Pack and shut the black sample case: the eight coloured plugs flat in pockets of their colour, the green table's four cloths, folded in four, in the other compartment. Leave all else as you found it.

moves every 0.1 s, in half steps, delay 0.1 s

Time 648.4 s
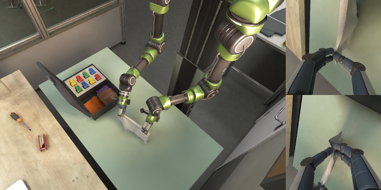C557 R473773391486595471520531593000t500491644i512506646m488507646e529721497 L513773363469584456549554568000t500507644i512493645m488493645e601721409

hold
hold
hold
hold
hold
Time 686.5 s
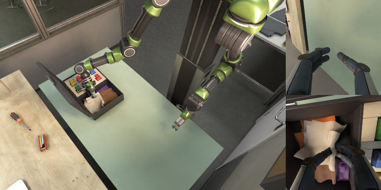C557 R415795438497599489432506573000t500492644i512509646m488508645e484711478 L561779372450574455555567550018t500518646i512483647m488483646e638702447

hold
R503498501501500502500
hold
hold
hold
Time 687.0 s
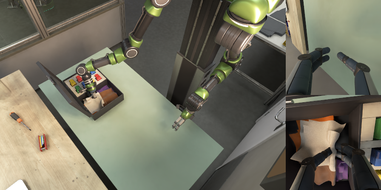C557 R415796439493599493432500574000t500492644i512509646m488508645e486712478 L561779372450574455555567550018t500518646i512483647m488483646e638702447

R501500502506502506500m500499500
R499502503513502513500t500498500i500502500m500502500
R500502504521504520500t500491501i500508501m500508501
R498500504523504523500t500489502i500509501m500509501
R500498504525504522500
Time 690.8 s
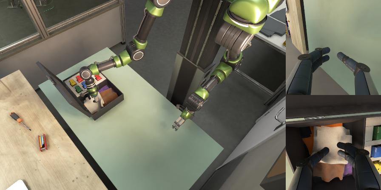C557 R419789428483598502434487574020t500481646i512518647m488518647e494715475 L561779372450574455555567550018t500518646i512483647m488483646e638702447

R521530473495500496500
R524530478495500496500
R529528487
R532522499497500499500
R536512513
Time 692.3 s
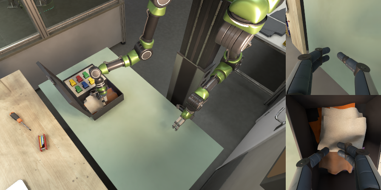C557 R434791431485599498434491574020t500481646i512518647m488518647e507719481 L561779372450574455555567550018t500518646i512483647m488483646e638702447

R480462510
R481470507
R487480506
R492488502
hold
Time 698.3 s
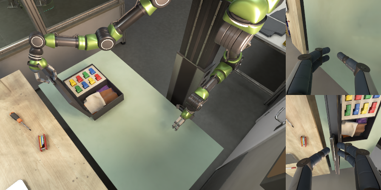C557 R373720418524596487573491568019t500482645i512517646m488518646e452683464 L561779372450574455555567550018t500518646i512483647m488483646e638702448

Rt500505500i500495500m500495500
Rt500505500i500499500m500495500
Rt500504500i500501500m500495500
Rt500505500i500501500m500495500
Rt500499500m500495500
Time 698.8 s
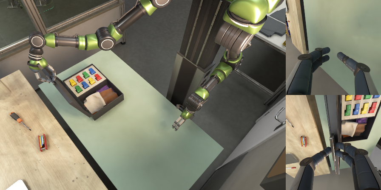C557 R373719418524596487573491567009t500488646i512516647m488511647e452683464 L561778372450574455555567550018t500518646i512483647m488483646e638702448

Rt500503499i500496499m500497499
Rt500510495i500491497m500492496
Rt500516492i500487495m500488494
Rt500516492i500486495m500488494
Rt500516492
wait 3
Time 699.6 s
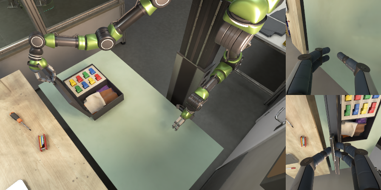C557 R373720418524596487573490567006t500489645i512515647m488509646e452683464 L561779372450574455555567550018t500518646i512483647m488483646e638702448

hold
R503496501
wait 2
R508494505497500502500
R516492511494500506500
R526488519492500507500
R533486527492500510500
R539484533490500511500
R542486535488500512500
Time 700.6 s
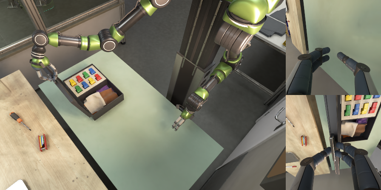C557 R376718421521597484573496568006t500489645i512515647m488509646e457690468 L561778372450574455555567550018t500518646i512483647m488483646e638702448

R543486537488500512500
R544488539488500512500
R544490539488500512500t500515493i500486494
R542492535489500509500
R532492525492500507500
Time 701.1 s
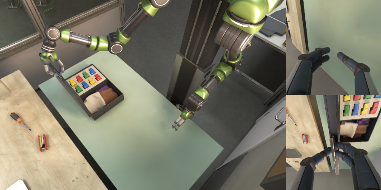C557 R384717428512596476574507567005t500490645i512514647m488509646e467700474 L561778372450574455555567550018t500518646i512483647m488483646e638702448

R520494514
hold
hold
hold
hold
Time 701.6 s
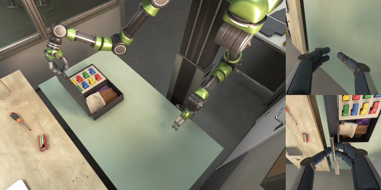C557 R387716430510596474573510567005t500490645i512514647m488510646e469702475 L561779372450574455555567550018t500518646i512483647m488483646e638702447

R518496515496500505500
R533496527492500510500
R544498539488500512500
R549500543488500512500
R550502544487500513500
R551504542488500514500
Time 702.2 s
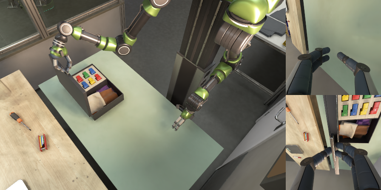C557 R392716435505595469573517566005t500490645i512514647m488510646e476707479 L561779372450574455555567550018t500518646i512483647m488483646e638702448

R549506543488500514500
R548508541488500512500
R548510541488500512500
R548512541488500512500
R549516543488500512500t500514494i500486494m500487494
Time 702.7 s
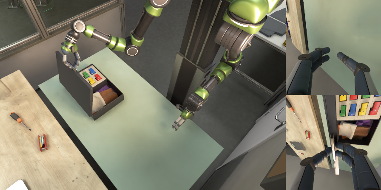C557 R401718443497592462571530564005t500490644i512514647m488510646e490715485 L561779372450574455555567550018t500518646i512483647m488483646e638702447

R548516541487500513500
R548518541488500514500
R547520539488500514500
R546524538489500513500i500491496m500485493
R546524538488500512500
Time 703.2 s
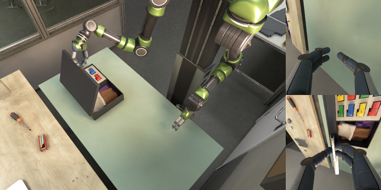C557 R410722451488588454567541561003t500491644i512511645m488511646e505719489 L561779372450574455555567550018t500518646i512483647m488483646e638702447

R546528538488500512500
R543528537488500512500
R542530535488500512500
R541532533487500513500
R541534533487500513500
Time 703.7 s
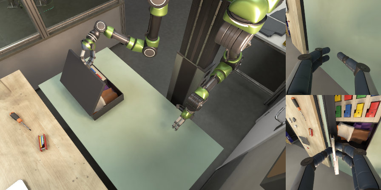C557 R418728459480582447563552558003t500491644i512511645m488511647e520721489 L561778372450574455555567550018t500518646i512483647m488483646e638702447

R540534532488500512500
R530524522494500509500
hold
hold
hold
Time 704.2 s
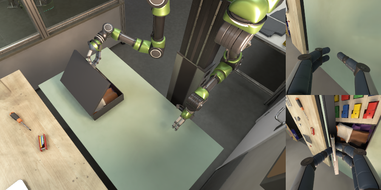C557 R424734464474577441559561553003t500491644i512511645m488511647e531721487 L561778372450574455555567550018t500518646i512483647m488483646e638702447

R504498500t500512494m500484492
hold
R510506505498500501500
R520518514494500506500
R530530522492500510500
R534538526488500512500
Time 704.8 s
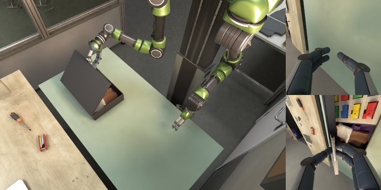C557 R425735466472575440558563552003t500491644i512511645m488511647e534721486 L561778372450574455555567550018t500518646i512483647m488483646e638702447

R535542528488498512500
R535546528487498513500
R534546526487500513500
R533548524487500513500t500512495m500483491
R531550524488500512500
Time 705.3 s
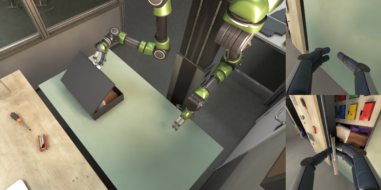C557 R431743471467568434552571547003t500491644i512511645m488511647e538720483 L561778372450574455555567550018t500518646i512483647m488483646e638702447

R531550524488500512500
R530552522488500512500
R529554520488498512500
R526554519488498512500
R525556518488498512500
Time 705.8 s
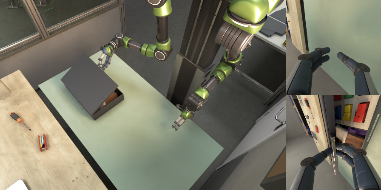C557 R436753475460559429545580541003t500491644i512511645m488511647e540719480 L561778372450574455555567550018t500518646i512483647m488483646e638702447

R524556516488500512500
R523558514488500512500
R520558514488500512500t500511496i500492497m500481491
R519558512488498512500
R516560511488498512500
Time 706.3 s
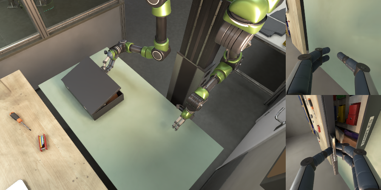C557 R440765479455548425537587534003t500491644i512511646m488511647e536720480 L561778372450574455555567550018t500518646i512483647m488483646e638702447

R515562510488498512500
R513558506490498511500
R510550505492498510500
R508536502494498506500
hold
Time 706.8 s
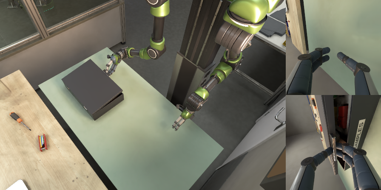C557 R442776481452538421529592527003t500492644i512511646m488512647e528721485 L561778372450574455555567550018t500518646i512483647m488483646e638702447

hold
R503502498499500498500t500510496i500491496m500479489
hold
hold
R503510498498498501500
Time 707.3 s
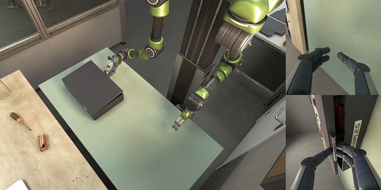C557 R442779481451535421527593525003t500492644i512511646m488512647e526721487 L561778372450574455555567550018t500518646i512483647m488483646e638702447

R504518500497498502500
R504526500496498505500
R504526500495498503500
R504524500495500503500
R503520498497500502500
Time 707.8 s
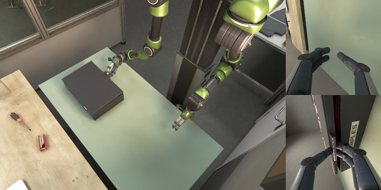C557 R442782481450532420524594523003t500492644i512511646m488512647e522721490 L561778372450574455555567550018t500518646i512483647m488483646e638702447

R503520498498500501500
R503518498498498501500
Ri500494497m500482490
hold
hold
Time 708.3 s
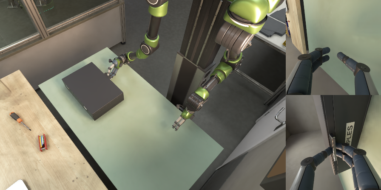C557 R443786481449529419522595520003t500491644i512511646m488511647e518721494 L561778372450574455555567550018t500518646i512483647m488483646e638702447

hold
R501504497
R501506497m500480489
hold
R501508497
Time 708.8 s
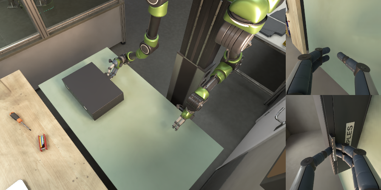C557 R443786481449529419522596520003t500491644i512510645m488511647e517721495 L561778372450574455555567550018t500518646i512483647m488483646e638702447

hold
hold
hold
R501502497t500509497i500496499m500486493
R501500497t500503499i500499500m500495498
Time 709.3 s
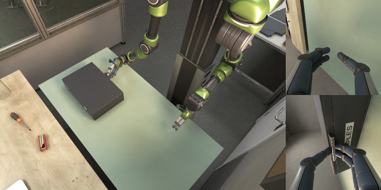C557 R443786481449528419521596520003t500489645i512509645m488510646e516721495 L562778372450574455555567550018t500518646i512483647m488483646e638702447

Rt500499500i500501500m500501500
Rt500498500i500502500m500502500
R501500497t500497500i500503499m500503499
Rt500496500i500504500m500504500
Rt500490500i500509500m500509500
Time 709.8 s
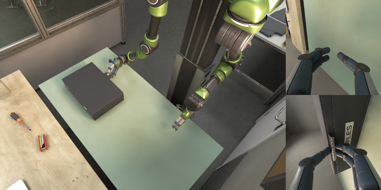C557 R443786481450529419522595520009t500486645i512512645m488513646e517721495 L561778372450574455555567550018t500518646i512483647m488483646e638702447

Ri500508501
Ri500506501m500506500
Rt500498501i500503501
Ri500502501
hold
R499500498i500501500
hold
